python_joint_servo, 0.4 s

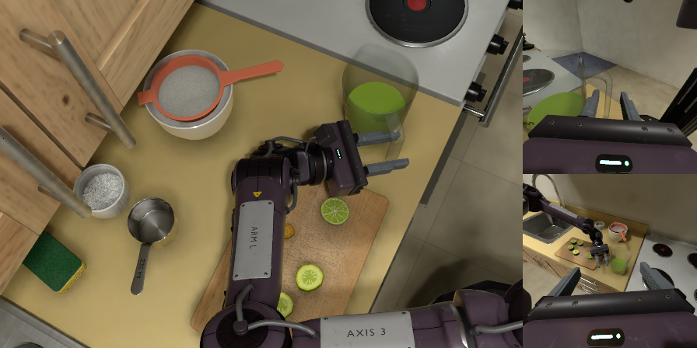R joints 81 52 -39 139 -66 9 -71, 367 10 366, 31 81 -50, 95 -29 11, 110. L joints 78 79 -107 99 -26 64 -147, 411 220 83, -5 -97 -26, -100 7 -5, 38. Torso joints 769. Camera 71 465 1011, 37 -3 -93, -29 -95 -9
right.servo_j([1.415, 0.913, -0.676, 2.423, -1.150, 0.155, -1.242])
right.gripper.move(0.110)
left.servo_j([1.353, 1.382, -1.867, 1.730, -0.459, 1.109, -2.560])
left.gripper.move(0.038)
torso.move(0.769)

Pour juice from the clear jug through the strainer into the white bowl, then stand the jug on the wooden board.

left.servo_j([1.347, 1.381, -1.864, 1.734, -0.451, 1.104, -2.555])
left.gripper.move(0.000)
